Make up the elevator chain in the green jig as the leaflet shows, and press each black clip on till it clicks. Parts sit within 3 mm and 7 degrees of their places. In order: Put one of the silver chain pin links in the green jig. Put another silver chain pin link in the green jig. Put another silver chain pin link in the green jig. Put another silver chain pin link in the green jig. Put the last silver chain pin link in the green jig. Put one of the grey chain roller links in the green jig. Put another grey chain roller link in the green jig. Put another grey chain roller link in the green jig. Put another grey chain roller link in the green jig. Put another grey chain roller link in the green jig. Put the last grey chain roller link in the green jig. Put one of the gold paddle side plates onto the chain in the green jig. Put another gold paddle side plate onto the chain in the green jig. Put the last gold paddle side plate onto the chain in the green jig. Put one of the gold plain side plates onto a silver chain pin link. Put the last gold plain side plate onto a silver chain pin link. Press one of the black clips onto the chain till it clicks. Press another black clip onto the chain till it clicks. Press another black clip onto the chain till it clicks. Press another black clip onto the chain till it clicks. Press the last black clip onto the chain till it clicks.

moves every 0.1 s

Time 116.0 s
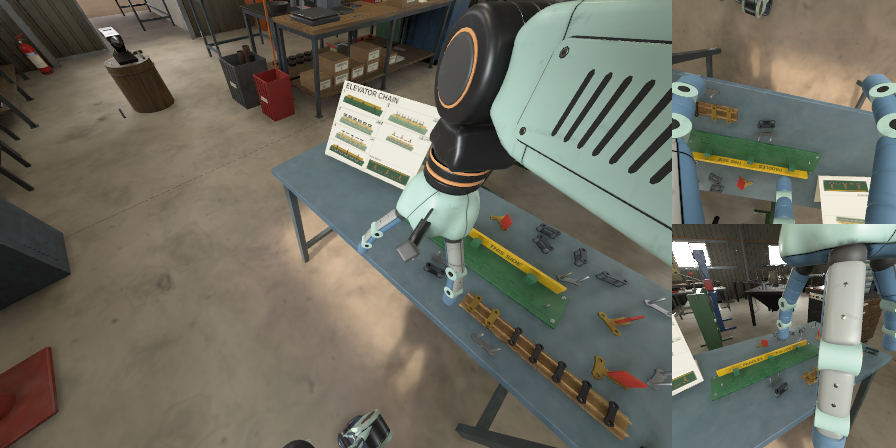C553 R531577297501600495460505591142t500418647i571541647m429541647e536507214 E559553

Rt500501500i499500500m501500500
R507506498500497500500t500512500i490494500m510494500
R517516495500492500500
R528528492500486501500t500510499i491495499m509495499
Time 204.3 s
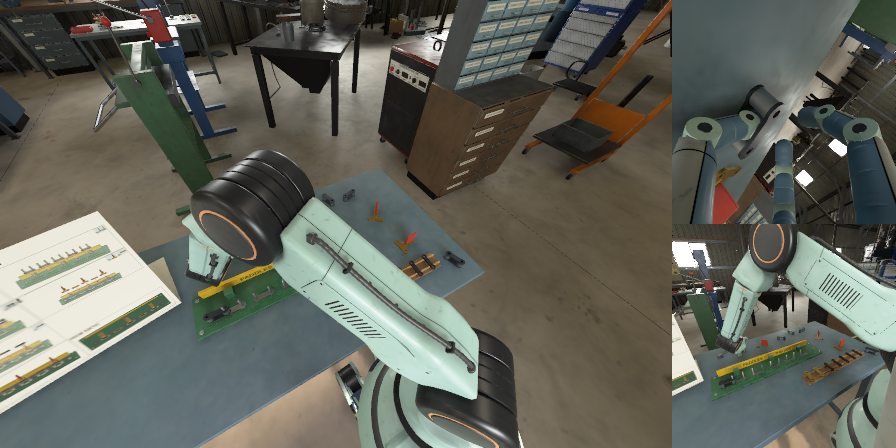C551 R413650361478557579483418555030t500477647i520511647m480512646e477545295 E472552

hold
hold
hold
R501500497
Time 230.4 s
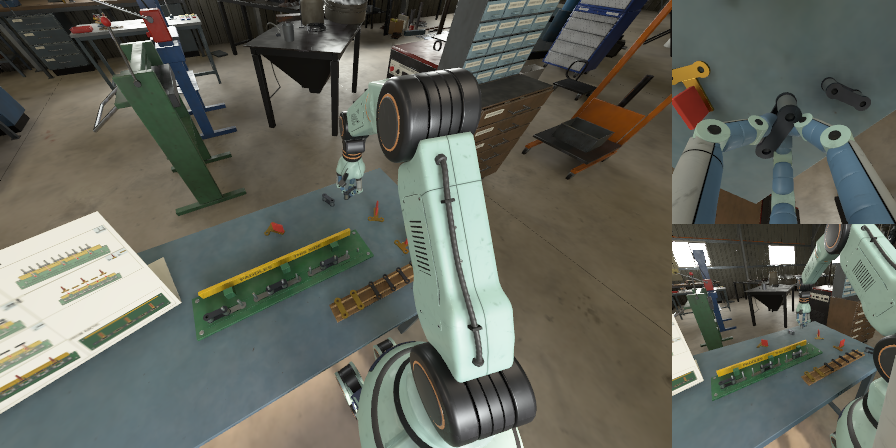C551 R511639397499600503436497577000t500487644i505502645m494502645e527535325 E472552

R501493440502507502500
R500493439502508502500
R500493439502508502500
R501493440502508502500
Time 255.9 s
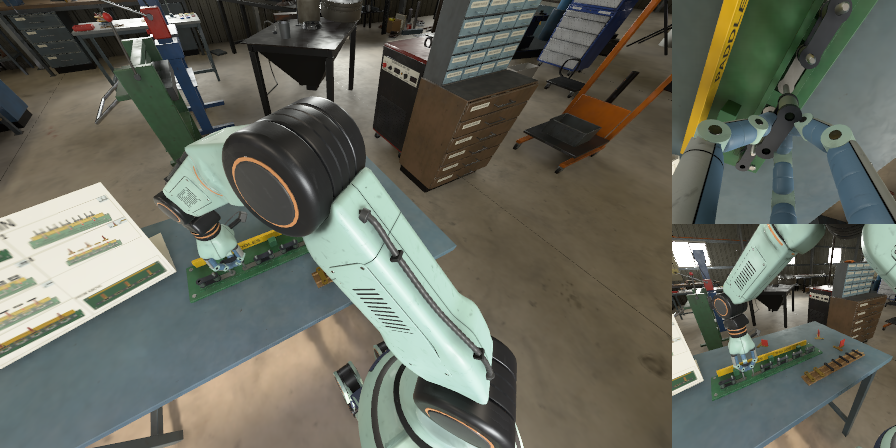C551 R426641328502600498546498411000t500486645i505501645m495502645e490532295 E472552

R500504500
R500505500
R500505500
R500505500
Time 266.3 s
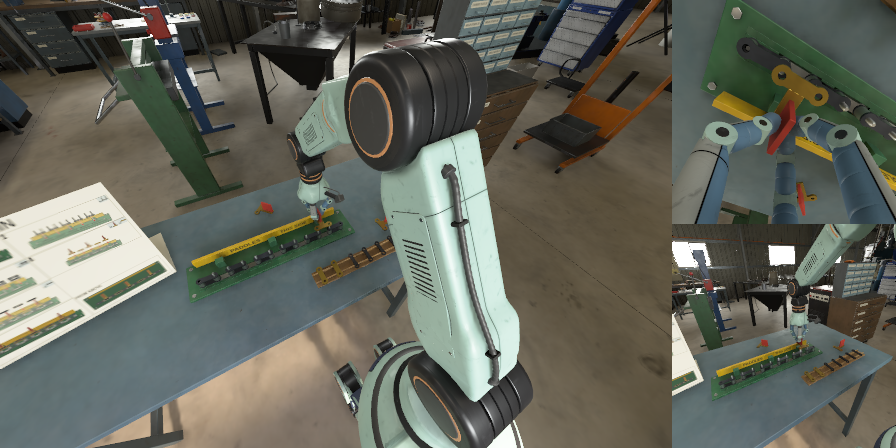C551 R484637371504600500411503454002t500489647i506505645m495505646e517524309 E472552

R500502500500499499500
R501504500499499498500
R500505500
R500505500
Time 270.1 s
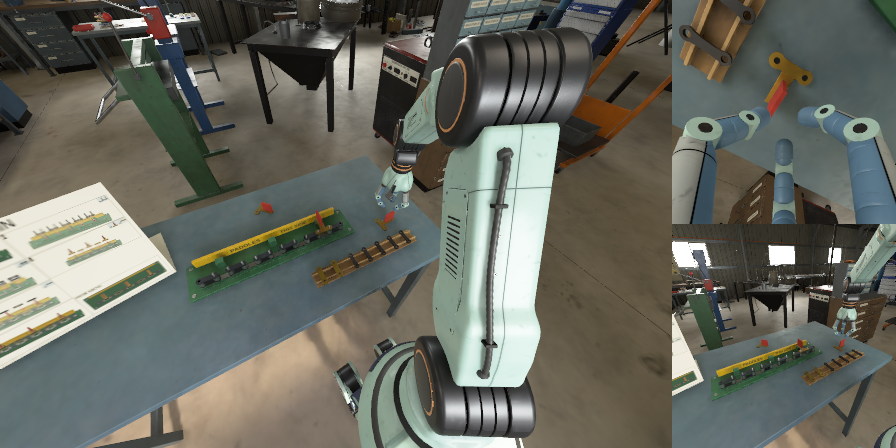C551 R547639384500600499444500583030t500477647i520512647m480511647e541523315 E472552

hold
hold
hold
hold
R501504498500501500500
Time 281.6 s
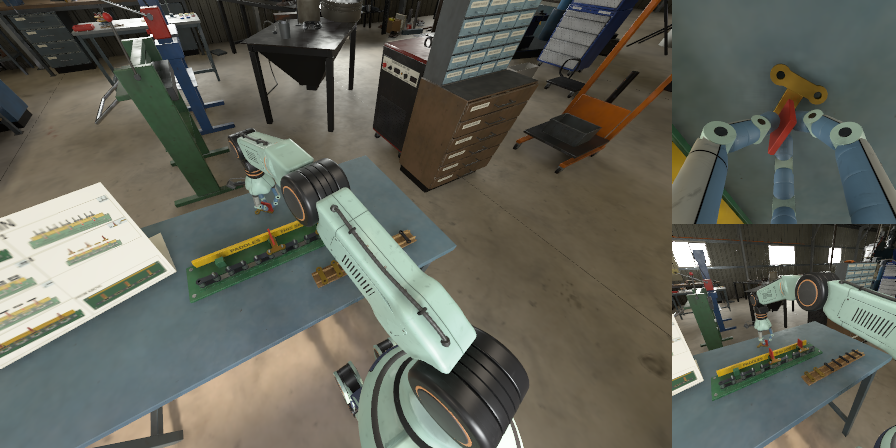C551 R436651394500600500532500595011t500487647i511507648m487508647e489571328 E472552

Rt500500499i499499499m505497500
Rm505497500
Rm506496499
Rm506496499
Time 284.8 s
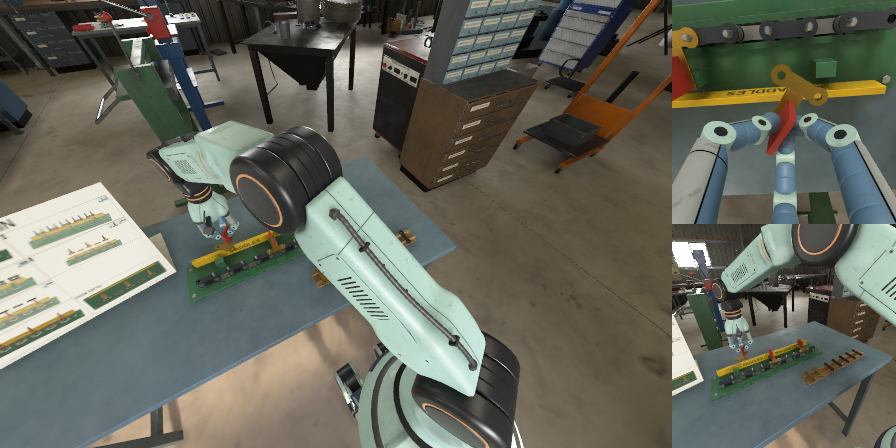C551 R417633348503600498400503505002t500488646i506505645m495505646e484543304 E472552

R486499465498463500500
R487504469499468500500
R490509476499475500500
R494511486499485500500
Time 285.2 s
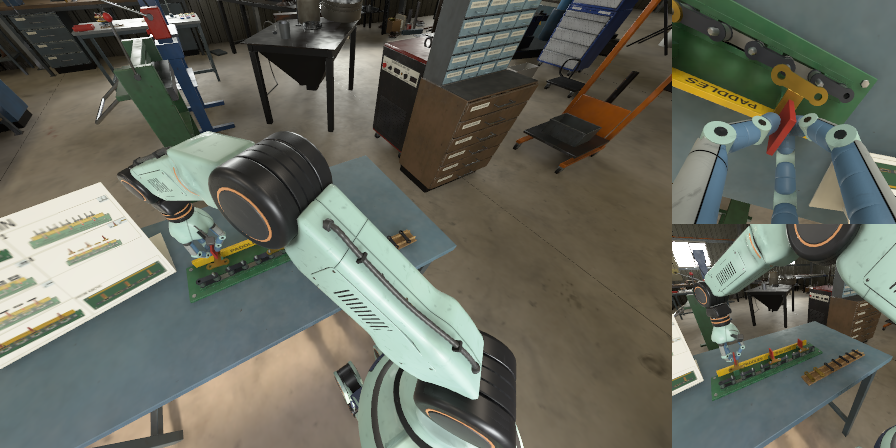C551 R412634336504600498408503461002t500488646i506505645m495505646e482542298 E472552

R498510495499495500500
R500506499
hold
hold
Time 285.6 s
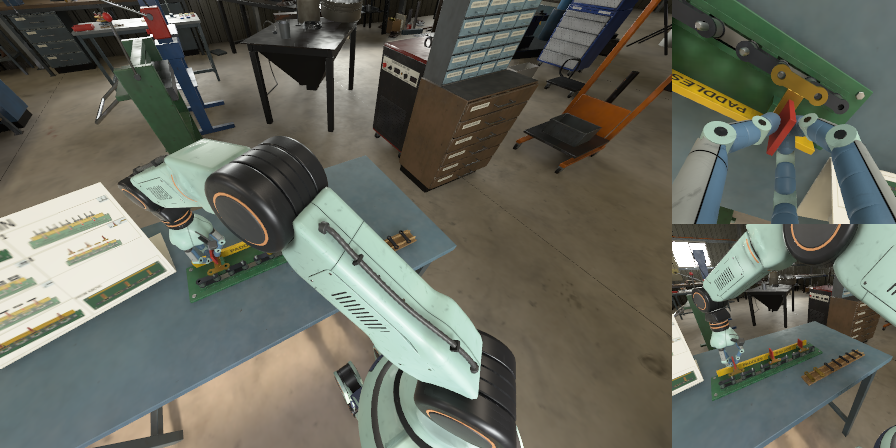C551 R411637333504600497412503453002t500488646i506505645m495505646e481543298 E472552

hold
R499502501501500500500
R499504501
R499505500
R500505500500500499500
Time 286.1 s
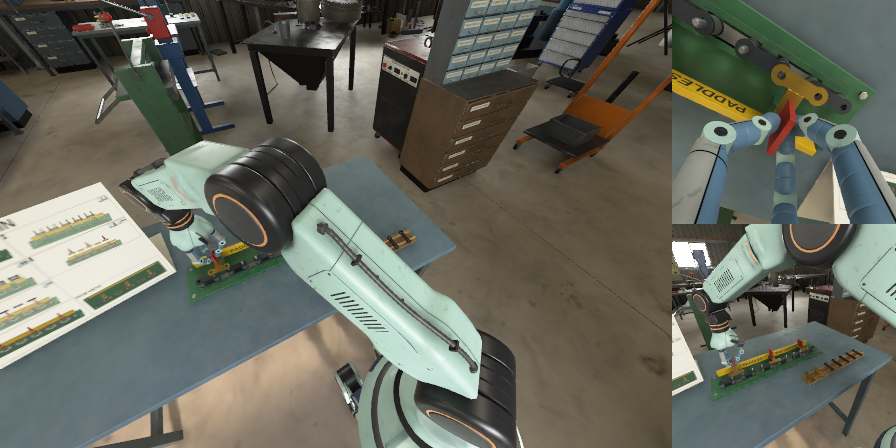C551 R411638333504600498412503453002t500488646i506505645m495505646e480544298 E472552

R500505500
R500505500
R500505500
R500505500t500510495i490493493m511493493
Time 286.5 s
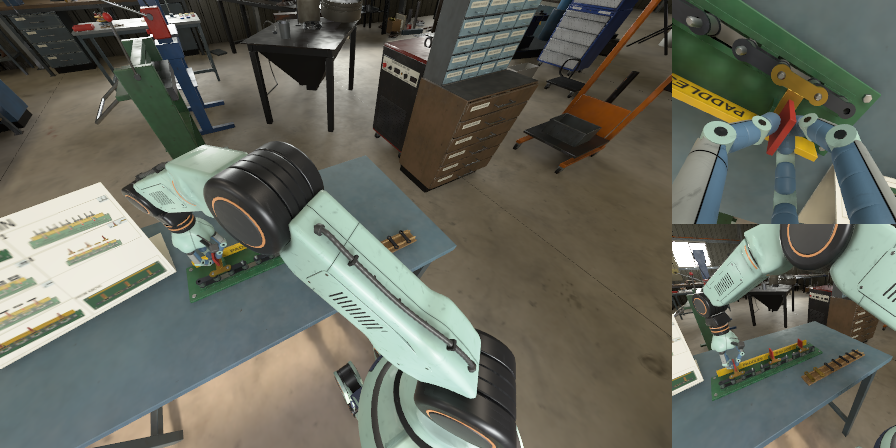C551 R411641333505600498412504453002t500488646i506505645m495505646e479545298 E472552

Rt500503499i496498498m504497498
Rt500499500i501501500m499500500
Rt500497500i503501500m497501500
Rt500496499i504502499m496502499
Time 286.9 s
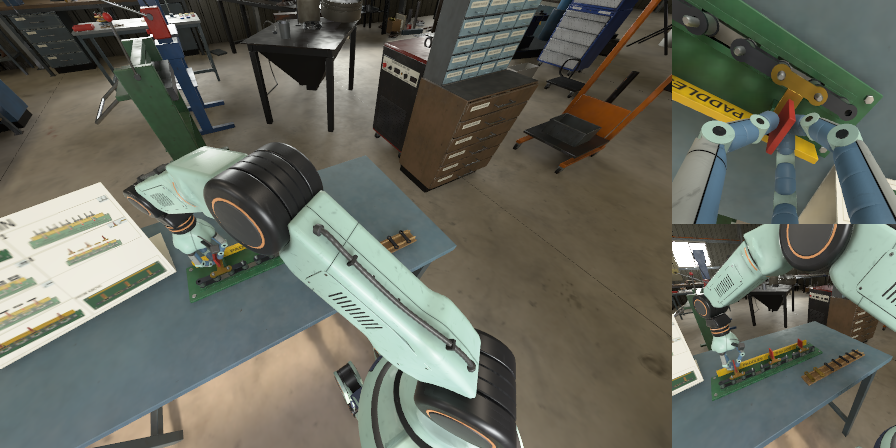C551 R411642333505600498412504453006t500485647i508506646m493506646e479545298 E472552

Rt500491499i509504500m489505500
Rt500493500
Rt500497500i507503501
hold
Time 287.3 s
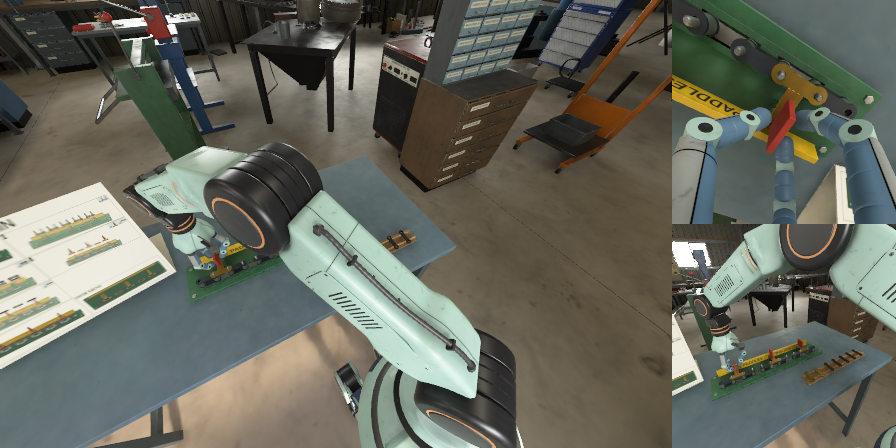C551 R411641333505600498412504453024t500478646i516510646m484510646e479545298 E472552

Rt500501500
Rm499500500
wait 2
R500496500
R501491500
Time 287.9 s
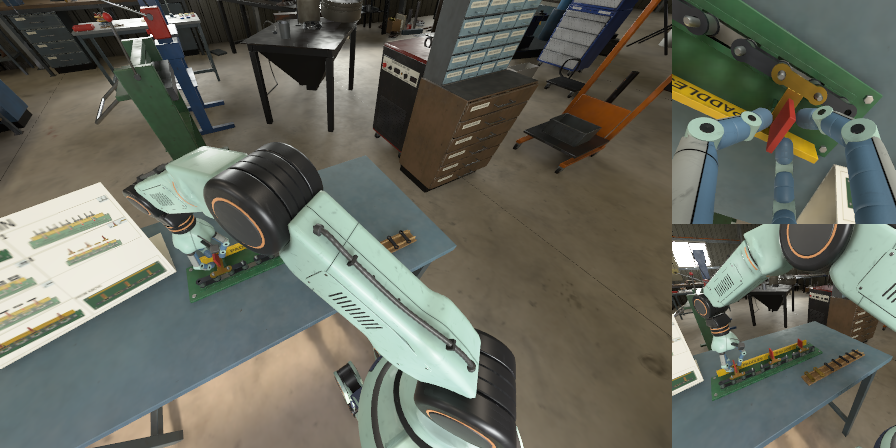C551 R411641333505600498412504453026t500479646i518511646m482511646e479545298 E472552

R501493500
R500498500
hold
hold
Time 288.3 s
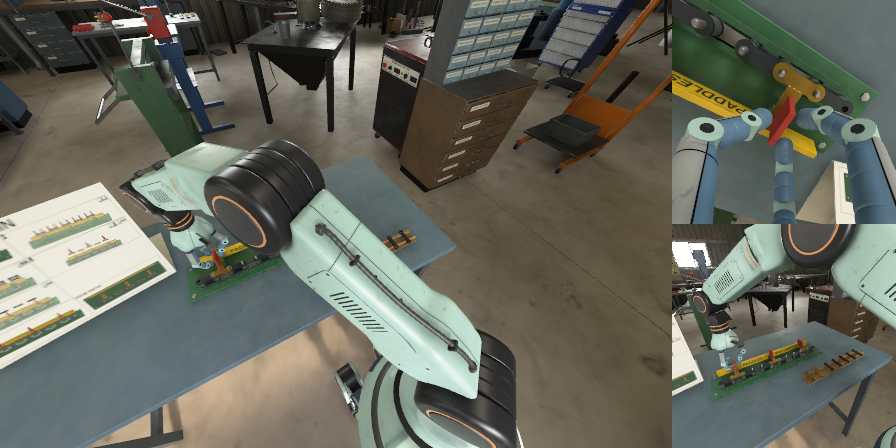C551 R411639333505600498412504453026t500479646i518511646m482511646e480544298 E472552

Ri501500501
Rt500491503i508504503m492504503
Rt500472506i525514506m475514506
Rt500455504i541524503m459524503
Rt500452497i543525497m457525497
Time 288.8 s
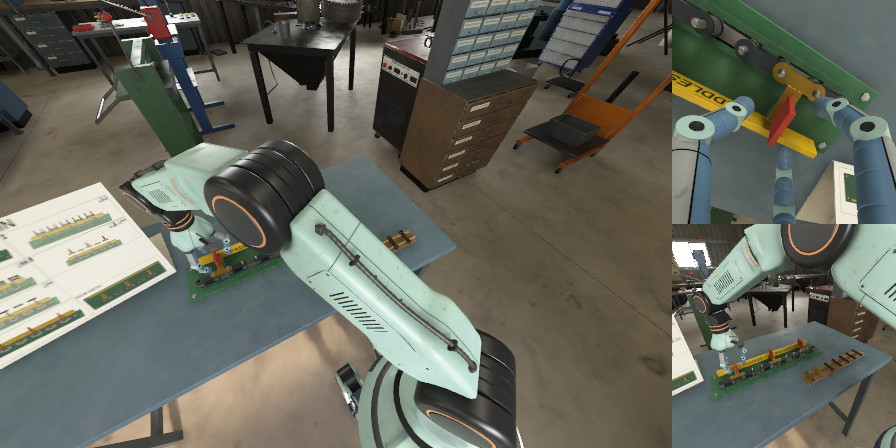C551 R411639333505600498412504453079t500452653i541523652m459523652e480544298 E472552

Rt500466494i530518494m470518494
Rm484509495
hold
hold
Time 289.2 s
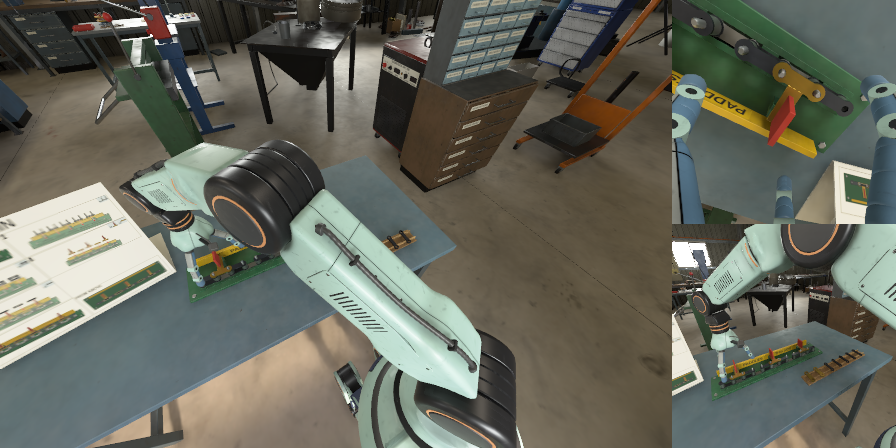C551 R411639333505600498412504453142t500418647i570541647m430541647e480544298 E472552

hold
R504492500t500506500i495497500m505497500
R510485499t500513500i490494500m510494500
R524484497500500501500t500512500i490494500m510494500
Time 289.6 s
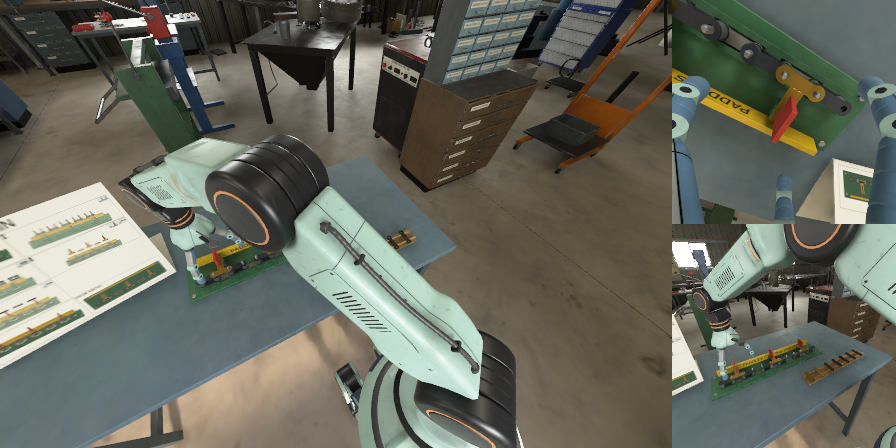C551 R413636333505600498412504453135t500424647i565538647m435538647e482541297 E472552

R538487496t500509499i491494499m509495499
R551493495t500506500i491494500m509495500
R558501494501500501500t500505500i490494500m510494500
R561506494t500505500i490494500m510494500
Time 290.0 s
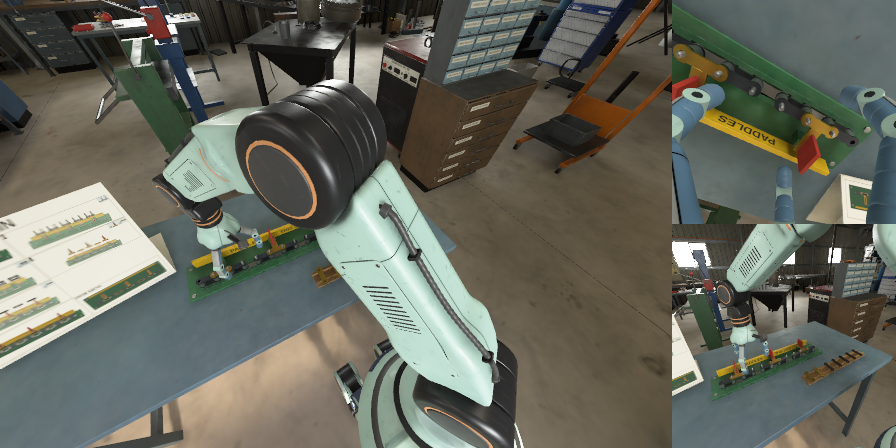C551 R433633331503600499412502453109t500435647i553530647m447531647e497526294 E472552

R561509494500500500500t500507500i490494500m510494500
R560511494500500500500t500508500i490494500m510494500
R561512494500500500500t500508500i490494498m510494499
R561512493500500500500t500508500i490494494m510494495
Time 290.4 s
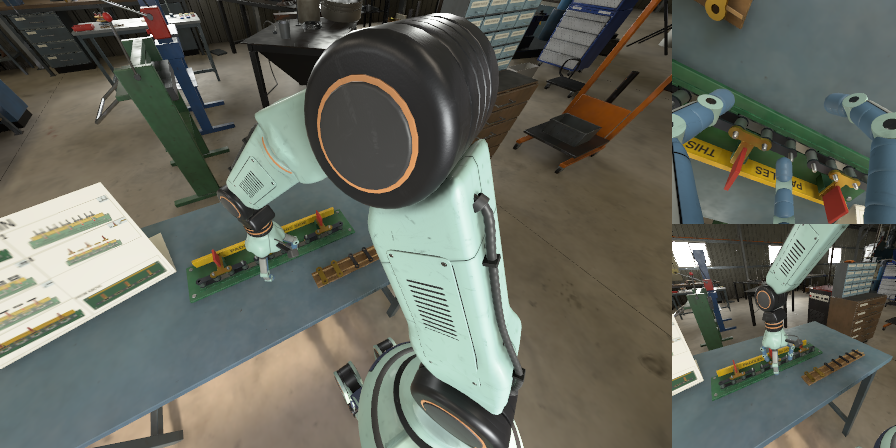C551 R457637329501600500412501453087t500443647i542524647m457525647e512516291 E472552

R560513493500500500500t500509500i490494490m510494490
R552514495500500500500t500509500i489494488m511494487
R544516496t500512495i490495492m510494491
R529516497t500512490i491495495m510495495
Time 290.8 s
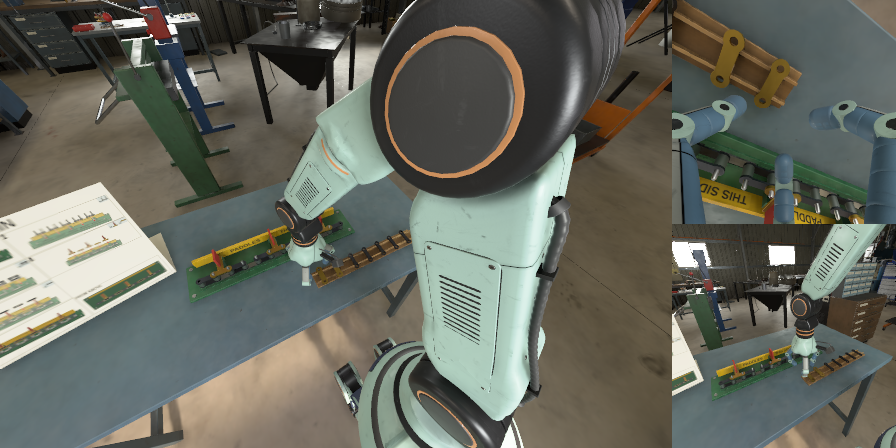C551 R483644326500600500412500453055t500456646i527515634m473516634e521512289 E472552

R513512499501500500500t500512488i492495499m509495499
R505506500t500511491i495497500m505497500
Rt500509495i497498500m503498500
R500500500t500507498
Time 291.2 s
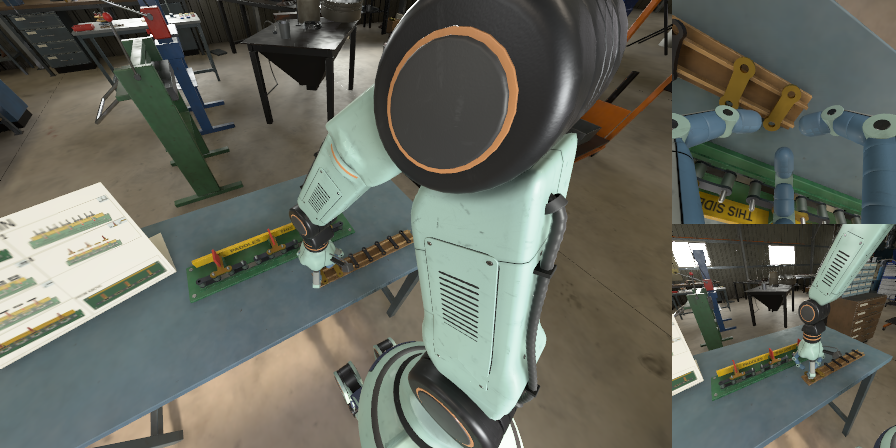C551 R487647325499600500412500453033t500471633i520511633m480511633e522513290 E472552

Rt500505500
Rt500504500
Rt500504500
hold
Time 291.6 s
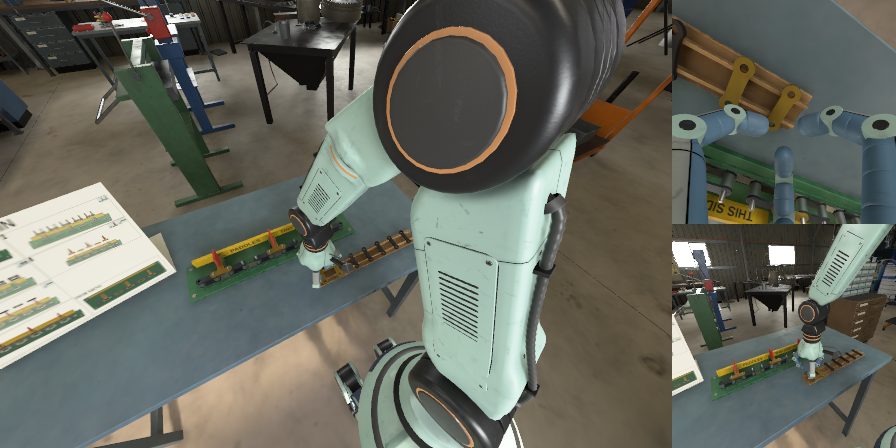C551 R487647325500600501412500453028t500477633i519511633m481511633e521513290 E472552

Rt500501500
hold
hold
R500505499
R501511498499501500500
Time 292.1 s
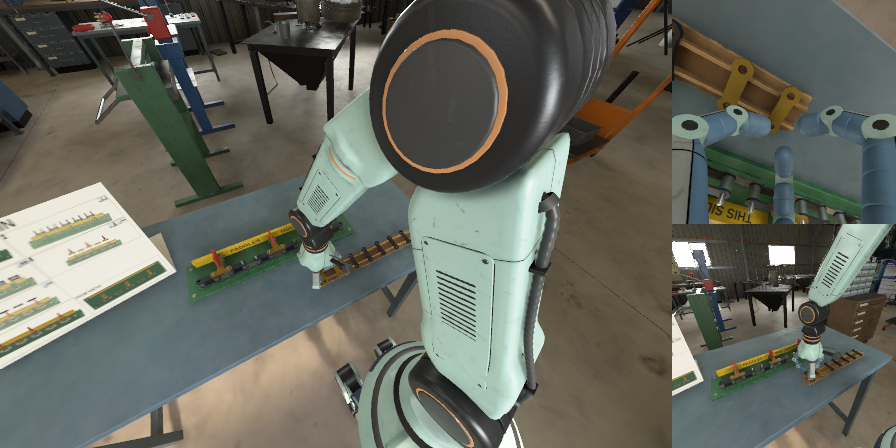C551 R487649325500600500412500453028t500478633i519511633m481511633e521513290 E472552

R501515498
R501516500
R500513500
R500509500
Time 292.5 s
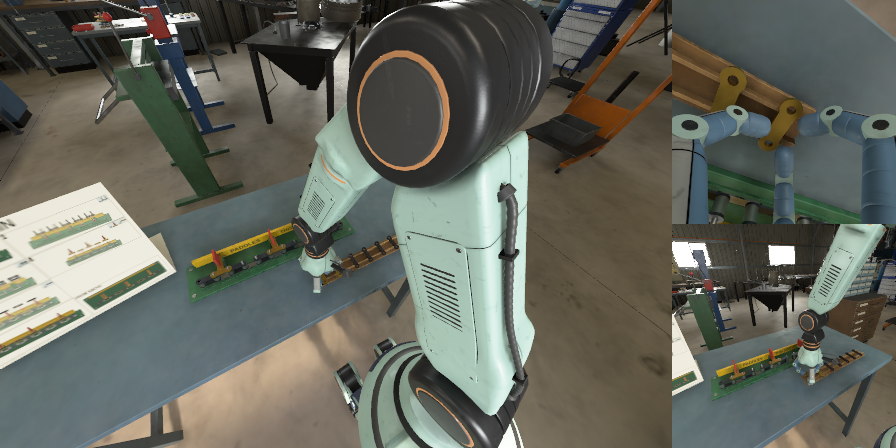C551 R487655325500600500411499454028t500478633i519511633m481511633e517516294 E472552

hold
R500501500
Rt500505500i496498500m504497500
hold
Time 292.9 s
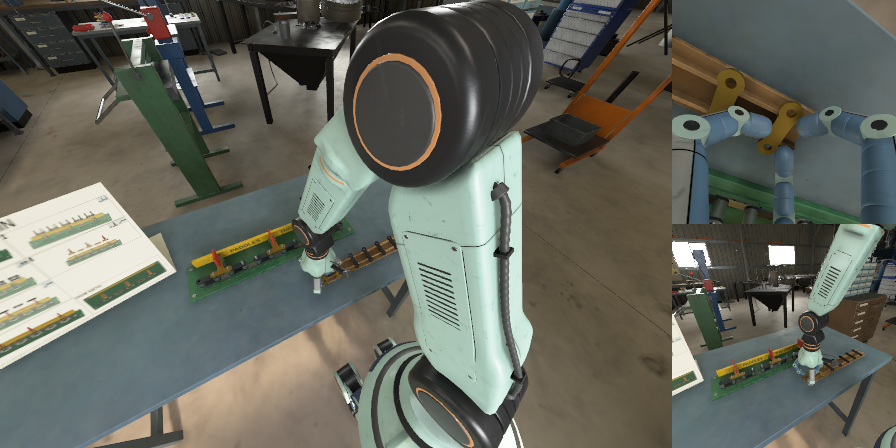C551 R488655325500600500411499454023t500481633i517510633m483510633e517516295 E472552

Ri496498500m504498500
Rt500498500i496497500m504497500
Ri496497500m504497500
Ri496497500m504497500
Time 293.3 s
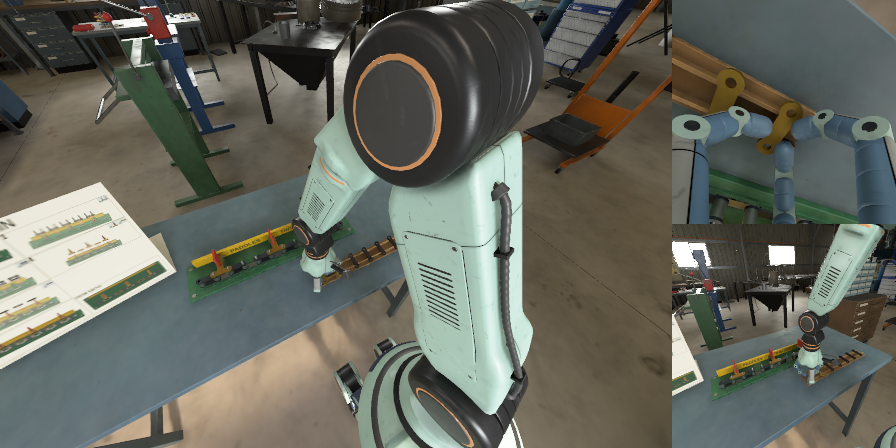C551 R487655325500600500411499454017t500479633i513508633m488507633e517516295 E472552

Ri496497500m505497500
Ri496497500m505497500
Ri496497500m501500500
Rt500501499i495497499
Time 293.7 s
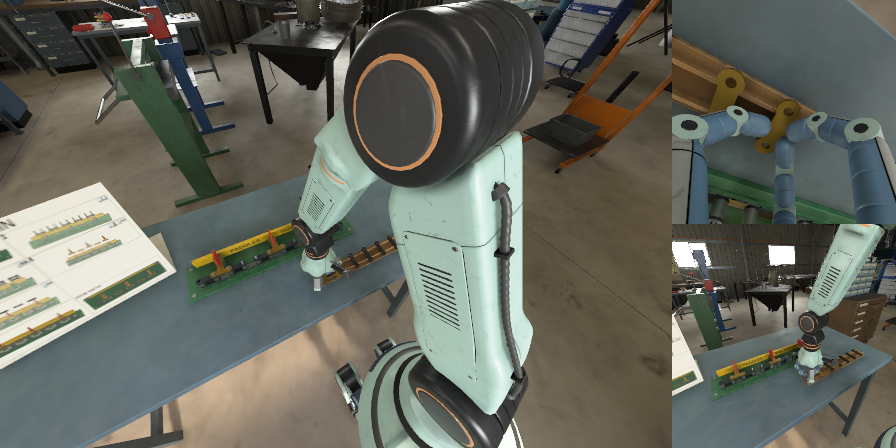C551 R487655325500600500411500454012t500478633i509506633m491506633e517516295 E472552

Ri495497499
Rt500504499i498498498m503497498
Rt500506498i497497496m506496496
hold
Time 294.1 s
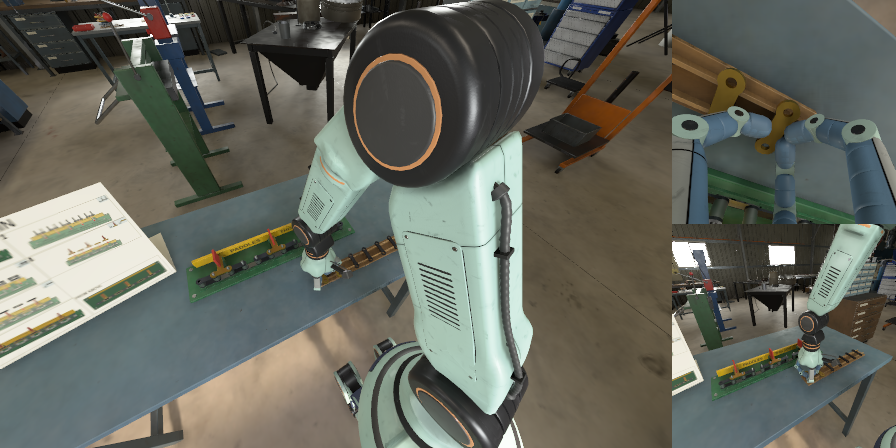C551 R488655325500600500411500454010t500479633i507506633m493506632e517516295 E472552

R500499500
R500495500
R500489500
R500481500
